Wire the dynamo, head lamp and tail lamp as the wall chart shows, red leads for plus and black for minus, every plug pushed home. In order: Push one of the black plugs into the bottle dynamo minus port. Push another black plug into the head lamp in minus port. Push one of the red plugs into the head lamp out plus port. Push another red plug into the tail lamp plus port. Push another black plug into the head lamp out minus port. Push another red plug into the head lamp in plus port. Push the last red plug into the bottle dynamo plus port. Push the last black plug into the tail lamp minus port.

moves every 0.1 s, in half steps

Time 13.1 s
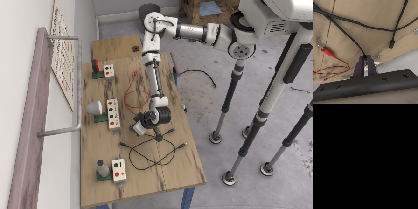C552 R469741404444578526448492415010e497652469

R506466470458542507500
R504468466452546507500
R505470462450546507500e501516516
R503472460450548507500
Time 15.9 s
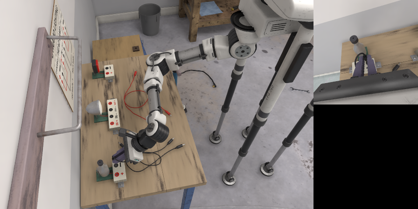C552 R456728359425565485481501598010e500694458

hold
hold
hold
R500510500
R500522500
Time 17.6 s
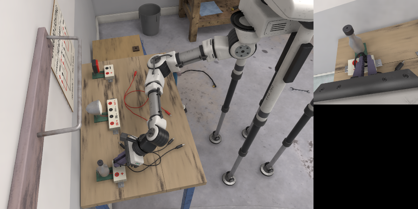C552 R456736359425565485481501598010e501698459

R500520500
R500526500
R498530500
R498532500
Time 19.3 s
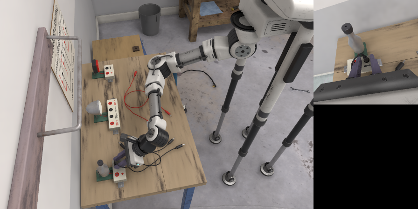C552 R456737359426565485481501598025e502699458

R512492503e496492502
R522482505504496500500
R532472506510490497500
R535470508522480493500
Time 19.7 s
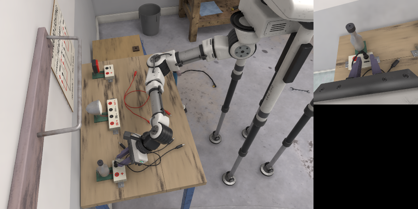C552 R459734360426566485478498598025e501697460

R531476508535468488500
R525482508545458485500e482440499
R523486509549454485500e482432499
R521486511551452483500e486438493
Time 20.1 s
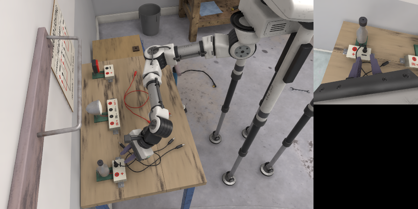C552 R466729362437577488450472582025e498686460

R521486513551452483500e489444489
R517486515551452483500e491446487
R515486519549454483500e493446484
R511486521549454483500
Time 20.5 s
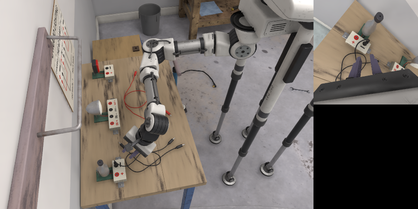C552 R469727365449586498424456548025e496675458

R508490526549454483500
R504496528551452485500
R498502528551452485500
R494506526551452483500
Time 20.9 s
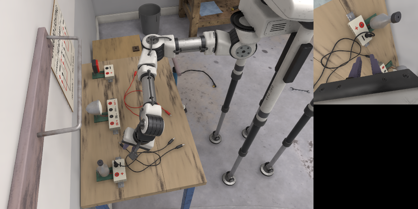C552 R469726371456589513411455504025e495667454

R492512525549454483500
R491516523549454483500
R491518519549454485500e503478462
R491518517551452485500e505480458
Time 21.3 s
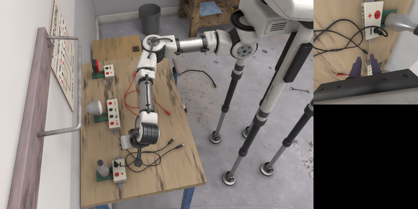C552 R467729375458586530412471462025e496663448

R493518514549452485500e507482453
R493520512545458485500
R491516511539464487500
R493518509529472490500
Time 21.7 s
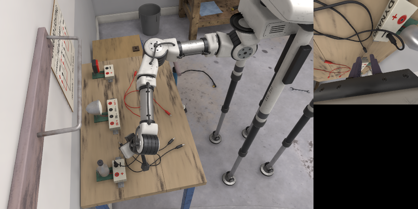C552 R465733378456578543426495433025e497661440

R496522506518482495500
R498518504508492497500
hold
hold
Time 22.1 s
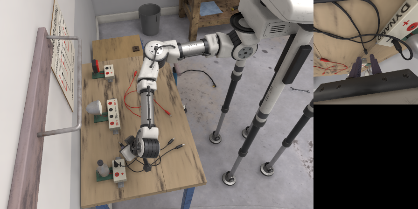C552 R465736378454577545430500429025e497662438

hold
R496504502
R492512507
R485522515500498500500
R479530519
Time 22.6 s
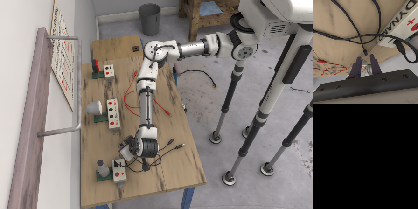C552 R464738380454577545430500429025e497664439

R477536522
R479538521500498500500
R485530515
R491518509
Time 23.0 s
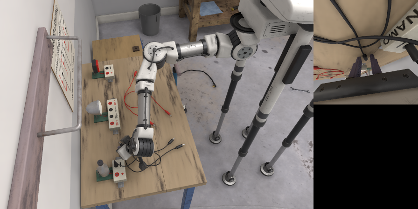C552 R459745384454577545431500428025e497667442

R496510502
hold
hold
R498504502500500500475
hold
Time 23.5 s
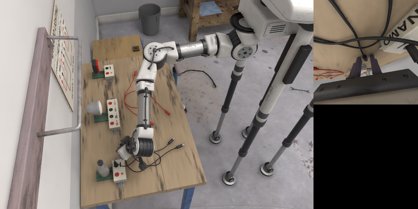C552 R459745384453577544431500428025e497668442

hold
hold
hold
hold
R500500502
